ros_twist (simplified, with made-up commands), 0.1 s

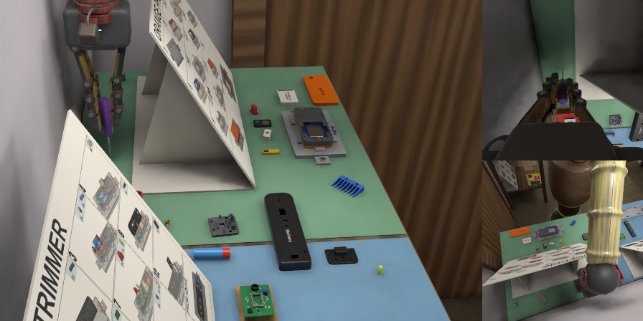R 713 -403 895, 0 0 -100, -97 26 0, 15. Base. Camera 839 571 1418, -29 -80 -53, -94 33 2

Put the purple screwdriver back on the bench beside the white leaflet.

twist: {linear: {x: 0.026, y: 0.091, z: -0.061}, angular: {x: 0.00, y: 0.00, z: 0.00}}
gripper: {position: 0.012}
cmd_vel: {linear: {x: 0.000, y: 0.000}, angular: {z: 0.00}}
